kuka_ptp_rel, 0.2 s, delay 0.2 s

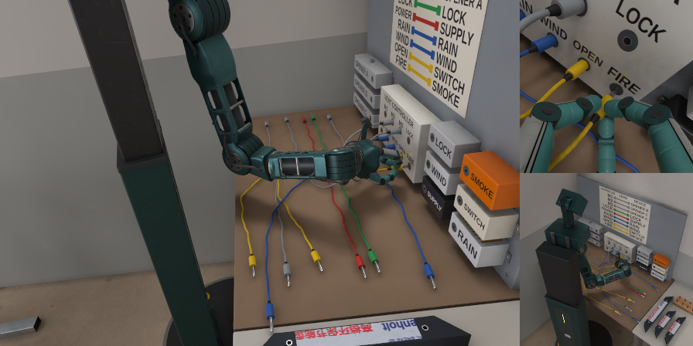R joints 51 5 99 73 -100 34, 487 -170 74, 87 5 -48, 2 -100 -7, 8, tips 0 -15 152, 5 3 149, -13 8 153. Torso joints 677. Base. Camera -55 -872 605, 21 83 -52, 94 -31 -11

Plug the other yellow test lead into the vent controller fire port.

PTP_REL {A1 -0.44, A2 0.44, A3 -0.55, A4 -0.12, A5 0.43, A6 0.03}
GRIP(0.0)
SET_thumb({thumb_x 0.0, thumb_y 2.8, thumb_z -2.3})
SET_index({index_x -3.1, index_y -0.7, index_z -2.1})
SET_middle({middle_x 3.0, middle_y -2.3, middle_z -2.1})
